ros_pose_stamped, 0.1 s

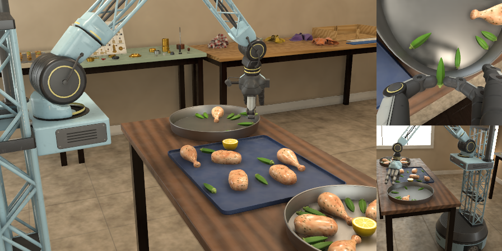R 797 147 77, 12 18 -98, 56 80 21, 11, tips 0 -16 157, 30 106 171, 0 18 160, -30 105 171. Base. Camera -92 -1344 604, 36 88 -31, 92 -39 -3
pose: {position: {x: 0.7966, y: 0.1466, z: 0.0774}, orientation: {x: 0.298, y: 0.948, z: 0.103, w: 0.031}}
gripper: {position: 0.0113}
thumb: {thumb_x: 0.0000, thumb_y: -0.0164, thumb_z: 0.1574}
index: {index_x: 0.0303, index_y: 0.1057, index_z: 0.1711}
middle: {middle_x: 0.0000, middle_y: 0.0182, middle_z: 0.1595}
ring: {ring_x: -0.0303, ring_y: 0.1055, ring_z: 0.1712}
base: {forward: 0.0000, left: 0.0000, turn_left: 0.000}

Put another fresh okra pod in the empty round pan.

pose: {position: {x: 0.8055, y: 0.1833, z: 0.0642}, orientation: {x: 0.351, y: 0.930, z: 0.105, w: 0.042}}
gripper: {position: 0.0000}
thumb: {thumb_x: 0.0000, thumb_y: -0.0145, thumb_z: 0.1565}
index: {index_x: 0.0303, index_y: 0.1055, index_z: 0.1713}
middle: {middle_x: 0.0000, middle_y: 0.0153, middle_z: 0.1583}
ring: {ring_x: -0.0303, ring_y: 0.1053, ring_z: 0.1714}
base: {forward: -0.0002, left: 0.0000, turn_left: 0.000}
